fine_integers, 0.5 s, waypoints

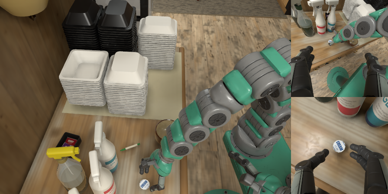R 540 -60 57, 40 12 -91, 30 -96 0, 53, tips 0 -36 146, 12 34 147, -12 35 147. L 381 73 338, 43 -58 -69, -64 -74 22, 126, tips 0 75 145, 12 -74 147, -12 -74 147. Camera 591 265 911, -8 -64 -76, -99 12 0
54048,-6050,5692,-29752,-4517,-6530,5300,0,-3574,14583,1151,3421,14674,-1151,3450,14682,38066,7296,33756,24058,-7750,8815,12610,0,7515,14544,1152,-7409,14652,-1151,-7409,14652

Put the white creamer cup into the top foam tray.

55506,-5608,2274,-29736,-4508,-6557,5218,0,-3608,14576,1152,3444,14667,-1152,3472,14674,38062,7275,33752,24054,-7754,8805,12610,0,7515,14544,1152,-7410,14652,-1151,-7410,14652
